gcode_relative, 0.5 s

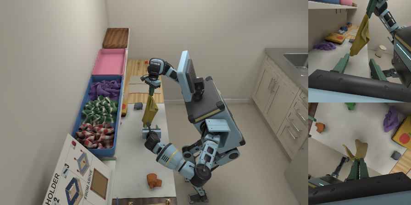R 463 -51 401, 12 12 -99, 65 -76 -1, 4. L 470 192 315, -1 -94 -34, -100 0 1, 60. Base. Camera 518 1239 1348, -5 -78 -62, -100 5 2

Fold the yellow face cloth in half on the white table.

T1 G91 G1 X-1.1 Y-1.1 Z0.0 A0.1 B-0.1 C3.2 S5.5
T2 G91 G1 X0.0 Y-1.5 Z0.5
